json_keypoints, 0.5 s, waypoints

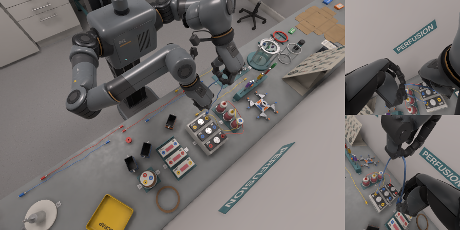R 566 4 1209, -18 9 -98, 93 35 -14, 18, tips 16 30 124, 25 65 125, 6 65 124, -13 40 66. L 581 79 1304, 0 0 -100, -99 -15 0, 0, tips 17 -36 107, 24 -49 109, 6 -45 65, -13 -42 58. Base. Camera 723 -299 1780, -27 29 -92, 63 77 6
{"right": {"points": [587.1, -5.9, 1327.0, 548.4, -2.1, 1211.9, 583.5, 11.0, 1206.8], "thumb": [16.5, 30.2, 123.8], "index": [25.1, 64.6, 124.7], "middle": [5.6, 64.6, 124.4], "ring": [-13.1, 40.3, 66.3]}, "left": {"points": [580.9, 78.4, 1423.8, 571.1, 77.2, 1303.8, 590.9, 80.2, 1303.8], "thumb": [17.3, -36.5, 107.4], "index": [24.1, -49.2, 108.8], "middle": [5.6, -44.8, 64.8], "ring": [-13.4, -42.0, 57.9]}, "base": [0.0, 0.0, 0.000]}

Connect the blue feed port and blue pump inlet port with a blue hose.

{"right": {"points": [588.0, -6.1, 1326.8, 554.6, 0.0, 1211.1, 577.0, 8.3, 1207.6], "thumb": [16.5, 35.1, 123.9], "index": [24.7, 58.4, 124.9], "middle": [5.6, 55.0, 124.5], "ring": [-13.2, 40.3, 66.4]}, "left": {"points": [581.3, 77.9, 1424.1, 571.5, 76.8, 1304.1, 591.3, 79.6, 1304.1], "thumb": [18.1, -41.0, 105.2], "index": [24.1, -44.7, 105.6], "middle": [5.6, -44.8, 64.7], "ring": [-13.3, -42.0, 57.8]}, "base": [0.0, 0.0, 0.001]}
